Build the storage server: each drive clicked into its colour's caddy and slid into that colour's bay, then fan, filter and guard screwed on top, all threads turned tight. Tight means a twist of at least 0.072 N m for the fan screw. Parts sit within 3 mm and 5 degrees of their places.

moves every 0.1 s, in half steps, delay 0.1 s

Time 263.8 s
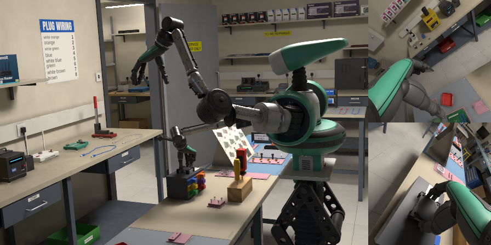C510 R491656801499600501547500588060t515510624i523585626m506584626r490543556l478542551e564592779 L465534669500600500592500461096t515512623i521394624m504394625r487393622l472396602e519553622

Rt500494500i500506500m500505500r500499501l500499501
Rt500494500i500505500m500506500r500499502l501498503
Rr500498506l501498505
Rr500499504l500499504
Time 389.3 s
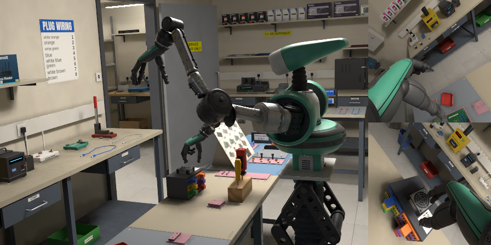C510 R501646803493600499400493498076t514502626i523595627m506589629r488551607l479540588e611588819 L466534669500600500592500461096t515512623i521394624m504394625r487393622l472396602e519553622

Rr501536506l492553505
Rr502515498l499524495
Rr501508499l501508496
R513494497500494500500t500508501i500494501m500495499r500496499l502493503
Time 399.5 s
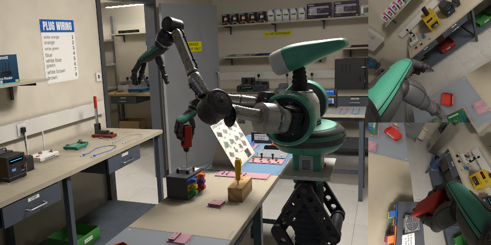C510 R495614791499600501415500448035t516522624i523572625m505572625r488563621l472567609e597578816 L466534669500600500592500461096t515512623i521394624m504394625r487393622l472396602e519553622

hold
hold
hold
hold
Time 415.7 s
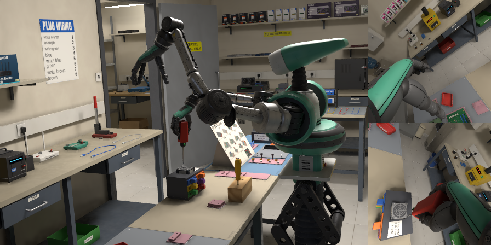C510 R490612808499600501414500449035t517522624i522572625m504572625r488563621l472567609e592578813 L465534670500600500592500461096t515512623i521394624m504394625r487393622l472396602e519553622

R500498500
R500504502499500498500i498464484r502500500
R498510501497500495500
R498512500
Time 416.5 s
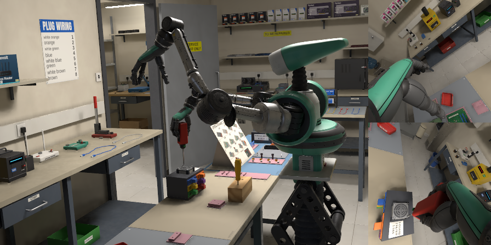C510 R490614808500600500414500449035t516522624i521572625m504572625r488563621l472567609e590579812 L466534669500600500592500461096t515512623i521394624m504394625r487393622l472396602e519553622

R500512502499500498500i500465485r502498500
hold
R501514502
Rt504554471r502502501
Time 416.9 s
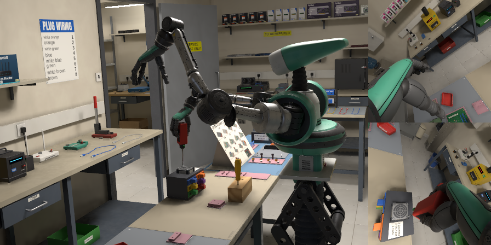C510 R489614808500600500414500449035t517522624i518572625m504571625r487562621l472567609e590579812 L465534669500600500592500461096t515512623i521394624m504394625r487393622l472396602e519553622

Rt503554471r502504501
hold
hold
Rr502502501
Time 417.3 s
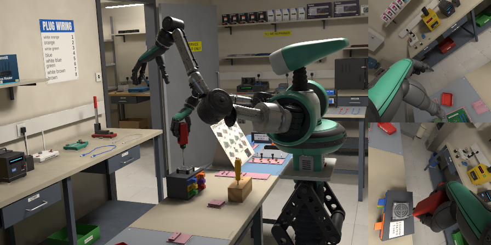C510 R490614808501600500414500449035t516522624i518572625m504572625r487563621l472567609e590579812 L466534669500600500592500461096t515512623i521394624m504394625r487393622l472396602e519553622

Rt503554471r502501501
R503514503
hold
hold
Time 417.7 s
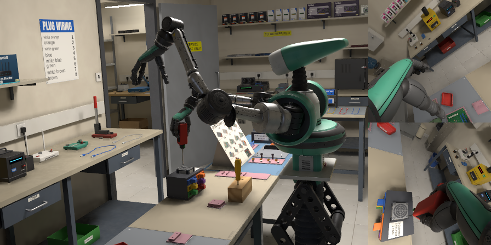C510 R490614809500600500414500449035t516522624i518572625m504572625r487562621l472567609e590579812 L466534669500600500592500461096t515512623i521394624m504394625r487393622l472396602e519553622

hold
Rr503503501
hold
hold
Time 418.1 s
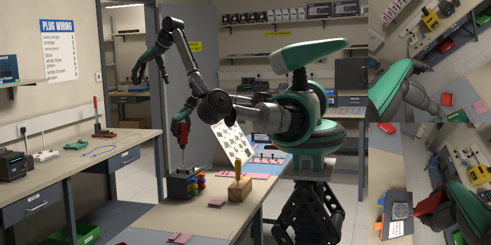C510 R490614808500600500414500449035t515522624i518572625m504572625r487563621l472567609e590579812 L466534669500600500592500461096t515512623i521394624m504394625r487393622l472396602e519553622

Rt504553472r503501500
R504514501r503499500
hold
Rr503497500
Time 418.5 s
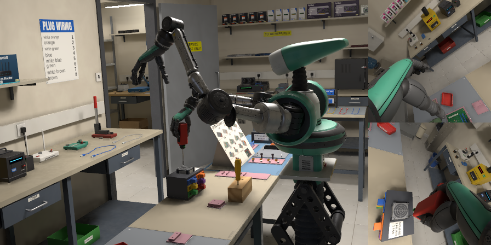C510 R490615808500600500414500449035t515522624i518572625m504572625r487563621l472567609e590579813 L466534669500600500592500461096t515512623i521394624m504394625r487393622l472396602e519553622

R500514502r503499500
Rr503501501
Rr503502501
hold
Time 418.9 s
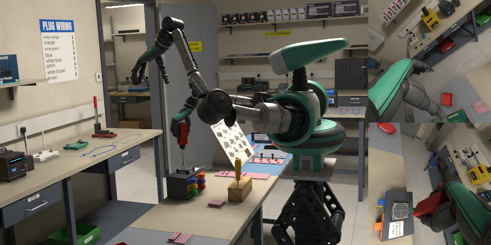C510 R489615808500600500414500449035t515522624i518572625m504572625r487563621l472567609e590579812 L466534669500600500592500461096t515512623i521394624m504394625r487393622l472396602e519553622

hold
R504514501
hold
hold
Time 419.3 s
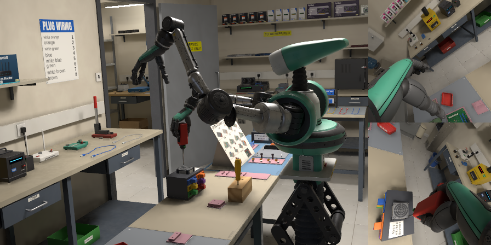C510 R490615808501600500414500449035t515522624i518572625m504572625r487563621l472567609e590579812 L466534669500600500592500461096t515512623i521394624m504394625r487393622l472396602e519553622

hold
hold
R501514502
hold
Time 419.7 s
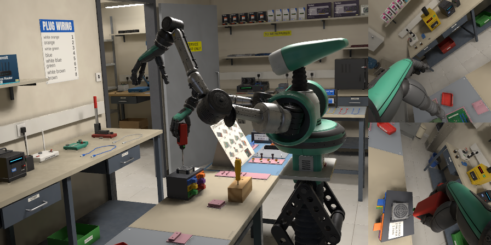C510 R489615808500600500414500449035t515522624i518572625m504572625r487563621l472567609e590579812 L466534669500600500592500461096t515512623i521394624m504394625r487393622l472396602e519553622

hold
hold
R500514500
hold
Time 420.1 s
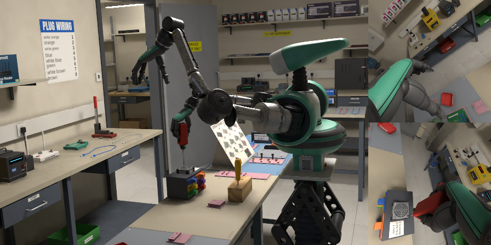C510 R490615808501600500414500449035t514522624i518572625m504572625r487563622l472567609e590579812 L466534669500600500592500461096t515512623i521394624m504394625r487393622l472396602e519553622

hold
hold
hold
hold
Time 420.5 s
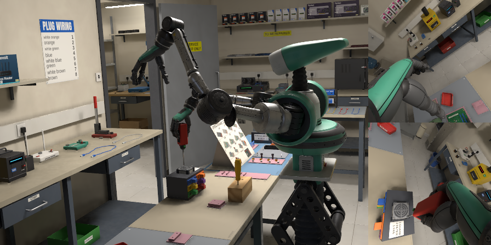C510 R490615808501600500414501449035t514522624i518572625m504572625r487563622l472567609e590579812 L466534669500600500592500461096t515512623i521394624m504394625r487393622l472396602e519553622

R502512500
R500510500
R500508502498502500500
hold
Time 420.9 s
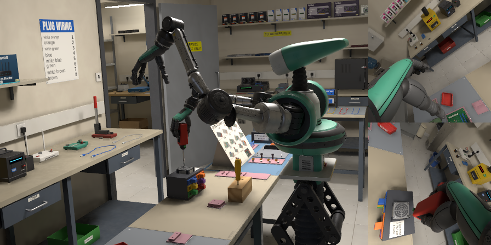C510 R490615808501600500414501449035t514522624i518572625m504572625r487563622l472567609e590579812 L466534669500600500592500461096t515512623i521394624m504394625r487393622l472396602e519553622

R500508500500504500500t503553472i502465485r503503501
R500506500
Rr502501500
R501506502498502500500t509553473r502492498
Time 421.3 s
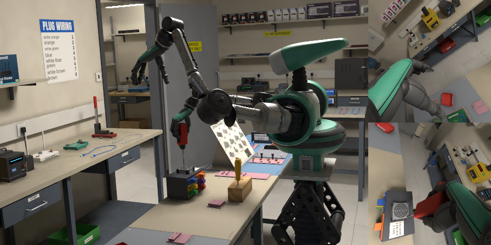C510 R490615808501600500413500451035t507522623i522570625m505574625r487568623l472567609e591579813 L466534669500600500592500461096t515512623i521394624m504394625r487393622l472396602e519553622

Rt513552473i498467486m500475489r502489497
R502506500500504498500
Rt514554472r502491497
Rt513554472m499476490r502493498
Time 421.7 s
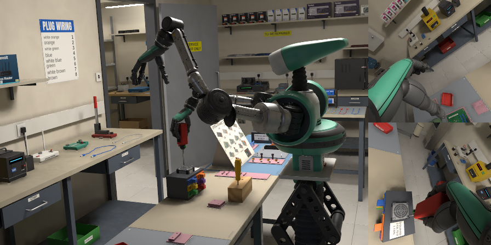C510 R490615809501600499412501453035t509521624i523569625m505573625r488565622l472567609e591579813 L466534669500600500592500461096t515512623i521394624m504394625r487393622l472396602e519553622

R502506500500502500500
R502506500500504500500t513555471
Rm500477491r501496499
R502504500
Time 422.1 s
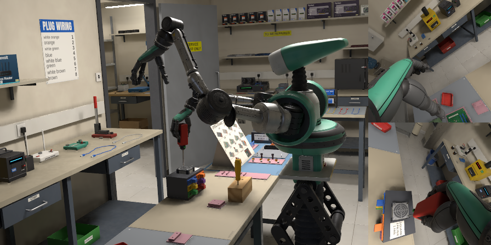C510 R490616809501600500411501454035t514521624i523570625m504571624r488563621l472567609e592579813 L465534669500600500592500461096t515512623i521394624m504394625r487393622l472396602e519553622

R500504500500502500500m501479491r501502501
R500504500500504500500
hold
R500504500500502498500
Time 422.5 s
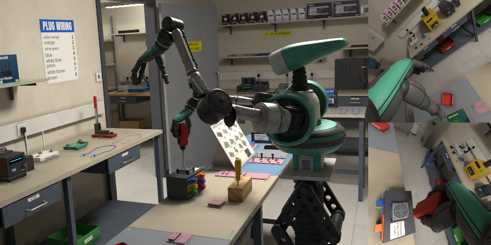C510 R490616808500600500410500456035t514521624i523570625m505572624r488564622l472567609e592580813 L466534669500600500592500461096t515512623i521394624m504394625r487393622l472396602e519553622

R500504500500502498500
hold
hold
hold
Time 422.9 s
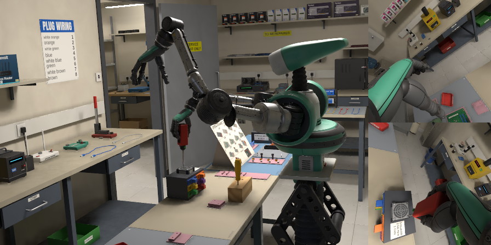C510 R490616808501600500410501456035t514521624i523570625m505572624r488564622l472567609e592580813 L466534669500600500592500461096t515512623i521394624m504394625r487393622l472396602e519553622

R501504502498502500500t510556470r501500500
hold
R500498500500500500500r501498499
hold
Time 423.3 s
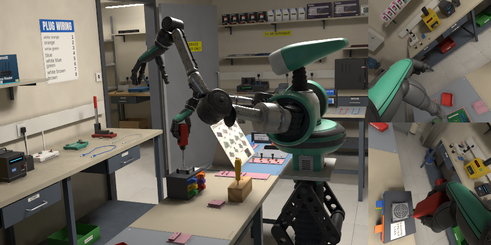C510 R490616808501600499410500456035t513521624i523570625m505572625r488564622l472567609e592580813 L466534669500600500592500461096t515512623i521394624m504394625r487393622l472396602e519553622

Rt512556470i497467485r501496499
hold
hold
R500498500i497466485r501498500
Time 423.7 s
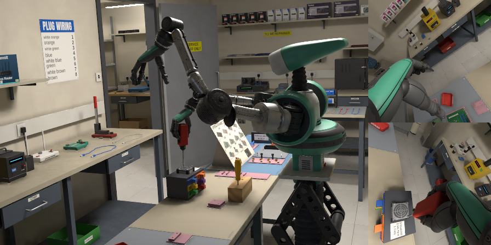C510 R490616808501600500410501456036t515521624i523570625m505572624r488563621l472567609e592580813 L465534669500600500592500461096t515512623i521394624m504394625r487393622l472396602e519553622

R500496500500496500500
R500496500500492500500r501500500
R500494500500490500500r501502501
R500492498500490500500
